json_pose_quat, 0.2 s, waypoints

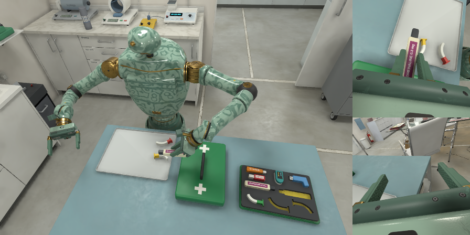R 617 -312 162, 88 41 -23, 42 -91 0, 110. L 546 185 142, 5 -69 -73, -100 -7 -1, 25. Base. Camera 1087 321 931, -68 -14 -72, -16 99 -4
{"right": {"position": [0.617, -0.312, 0.162], "rotation": [0.136, -0.765, -0.169, -0.607], "gripper": 0.110}, "left": {"position": [0.546, 0.185, 0.142], "rotation": [0.250, 0.678, -0.636, 0.272], "gripper": 0.025}, "base": [0.000, 0.000, 0.000]}

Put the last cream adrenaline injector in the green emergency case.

{"right": {"rotation": [0.135, -0.765, -0.169, -0.607]}, "left": {"position": [0.540, 0.249, 0.140], "rotation": [0.244, 0.693, -0.622, 0.271], "gripper": 0.015}}
